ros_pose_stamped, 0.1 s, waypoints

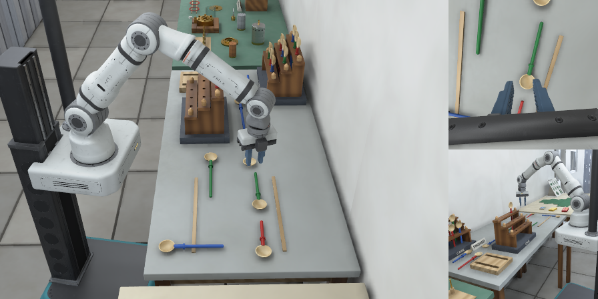R 626 -66 1015, -6 9 -99, 88 47 -1, 30. Base. Camera 722 -1274 1969, -12 79 -60, 99 16 0
pose: {position: {x: 0.6259, y: -0.0660, z: 1.0145}, orientation: {x: -0.513, y: -0.857, z: -0.025, w: 0.047}}
gripper: {position: 0.0297}
base: {forward: 0.0000, left: 0.0000, turn_left: 0.000}

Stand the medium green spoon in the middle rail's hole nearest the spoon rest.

pose: {position: {x: 0.6389, y: -0.0842, z: 0.9845}, orientation: {x: -0.562, y: -0.821, z: -0.058, w: 0.087}}
base: {forward: 0.0002, left: 0.0000, turn_left: 0.000}
